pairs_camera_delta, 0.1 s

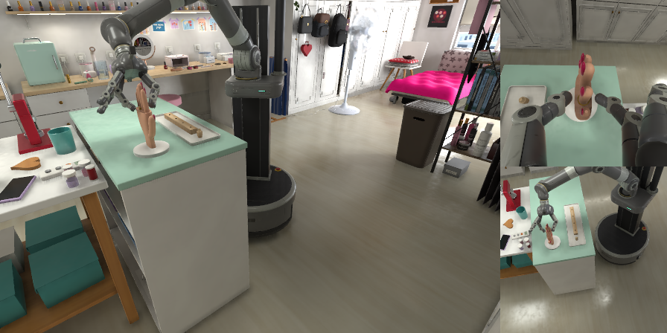R -363 -211 921, 35 93 -14, -83 24 -50, 41, tips 0 -33 176, 30 119 162, 0 31 178, -30 121 160. Camera 1238, -2 -88 -48

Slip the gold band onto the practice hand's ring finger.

position x=+0 y=-17 z=-9 grip=+21 thumb thumb_x=+0 thumb_y=-12 thumb_z=+0 index index_x=+0 index_y=+5 index_z=-4 middle middle_x=+0 middle_y=+12 middle_z=+0 ring ring_x=+0 ring_y=+3 ring_z=-3
